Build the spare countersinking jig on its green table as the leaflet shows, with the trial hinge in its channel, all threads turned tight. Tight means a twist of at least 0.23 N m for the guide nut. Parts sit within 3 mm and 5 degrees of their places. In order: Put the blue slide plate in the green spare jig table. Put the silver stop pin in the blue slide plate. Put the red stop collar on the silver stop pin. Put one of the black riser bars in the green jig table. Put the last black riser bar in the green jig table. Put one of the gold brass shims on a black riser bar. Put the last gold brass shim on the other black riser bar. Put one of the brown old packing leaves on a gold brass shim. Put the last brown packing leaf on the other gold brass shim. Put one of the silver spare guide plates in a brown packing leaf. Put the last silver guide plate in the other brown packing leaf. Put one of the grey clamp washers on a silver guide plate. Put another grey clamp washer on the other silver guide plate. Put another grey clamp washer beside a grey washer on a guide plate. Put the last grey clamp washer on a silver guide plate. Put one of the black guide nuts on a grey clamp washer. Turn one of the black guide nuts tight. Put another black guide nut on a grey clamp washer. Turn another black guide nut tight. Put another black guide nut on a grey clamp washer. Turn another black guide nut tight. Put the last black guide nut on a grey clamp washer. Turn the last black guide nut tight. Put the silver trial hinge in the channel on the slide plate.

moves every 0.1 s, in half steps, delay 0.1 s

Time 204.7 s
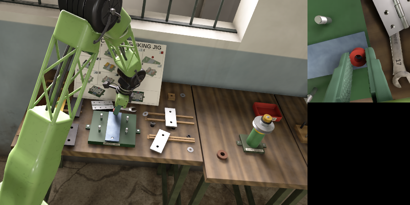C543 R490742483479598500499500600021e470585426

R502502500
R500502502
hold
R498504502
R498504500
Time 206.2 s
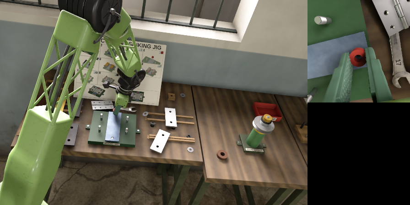C543 R490742483479598500499500600021e470585426

R504502500
R502502502
R500504502
R498504500
hold
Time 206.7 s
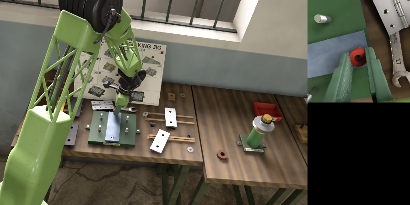C543 R490742483479598500499500600021e471585426

hold
hold
R498504502
R498502502
R498502500
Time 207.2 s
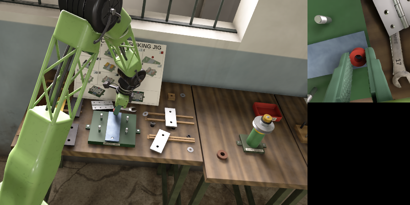C543 R490742483479598500499500600021e470585426

R498502496
R502502496
R506502498
R504502502
R502502504
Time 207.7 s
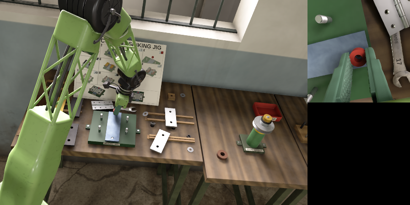C543 R490742482479598500499500600021e470585426

R498504502
hold
R498504500
hold
hold
R500500500
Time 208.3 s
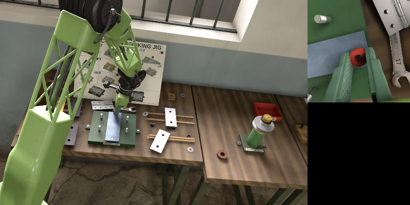C543 R490742483479598500499500600021e470585426

R498498500
R498496500
R498496500
R498498500
hold
